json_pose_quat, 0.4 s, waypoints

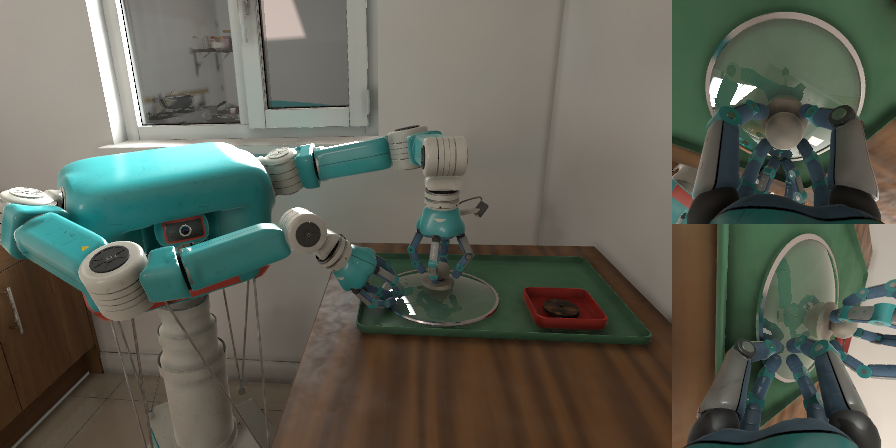R 510 249 27, 25 70 -67, 88 12 45, 12, tips 0 -13 123, 13 0 123, 0 13 123, -13 0 123. L 537 340 57, -1 0 -100, 85 53 -1, 48, tips 0 31 123, 30 0 123, 0 -30 123, -31 0 123. Base. Camera 1089 -251 433, -79 52 -33, 56 83 -4
{"right": {"position": [0.510, 0.249, 0.027], "rotation": [0.112, -0.538, -0.740, -0.388], "gripper": 0.012, "thumb": [0.000, -0.013, 0.123], "index": [0.013, 0.000, 0.123], "middle": [0.000, 0.013, 0.123], "ring": [-0.013, 0.000, 0.123]}, "left": {"position": [0.537, 0.340, 0.057], "rotation": [0.007, -0.483, -0.875, 0.002], "gripper": 0.048, "thumb": [0.000, 0.031, 0.123], "index": [0.030, 0.000, 0.123], "middle": [0.000, -0.030, 0.123], "ring": [-0.031, 0.000, 0.123]}, "base": [0.000, 0.000, 0.000]}

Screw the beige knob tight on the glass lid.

{"right": {"position": [0.510, 0.249, 0.024], "rotation": [0.111, -0.540, -0.739, -0.386], "gripper": 0.015, "thumb": [0.000, -0.014, 0.124], "middle": [0.000, 0.013, 0.124], "ring": [-0.023, 0.000, 0.127]}, "left": {"position": [0.537, 0.340, 0.058], "rotation": [0.005, -0.021, -1.000, 0.000], "thumb": [0.000, 0.029, 0.123], "index": [0.031, 0.000, 0.123], "middle": [0.000, -0.031, 0.123]}, "base": [0.000, 0.000, -0.001]}
